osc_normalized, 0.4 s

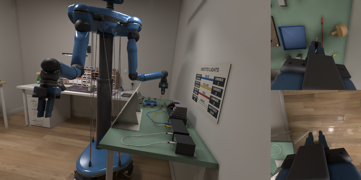R 592 -375 179, 31 -10 -95, -37 -93 -2, 22. L 119 597 149, -23 22 -95, 70 72 0, 11. Base. Camera 1209 -217 422, -90 39 -20, 39 92 8

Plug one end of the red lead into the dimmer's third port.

[0.000, 0.000, 0.000, 0.000, 0.000, 0.000, 0.54, 0.480, -0.236, 0.268, -0.009, -0.014, -0.256, 1.00, 0.000, 0.000, 0.000]
